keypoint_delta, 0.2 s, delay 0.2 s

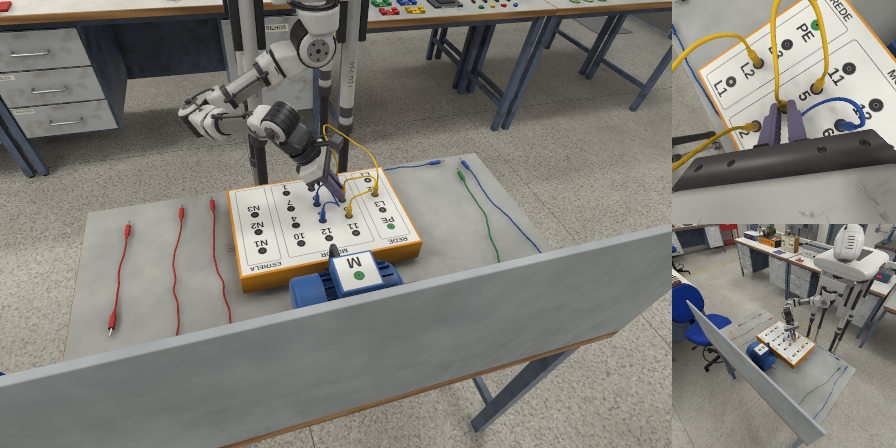R 40 656 700, 59 80 -5, -8 -1 -100, 10. Base. Camera 746, 4 74 67, 100 -5 0

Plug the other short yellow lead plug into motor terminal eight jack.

R501513499499501490500501511 B500500500
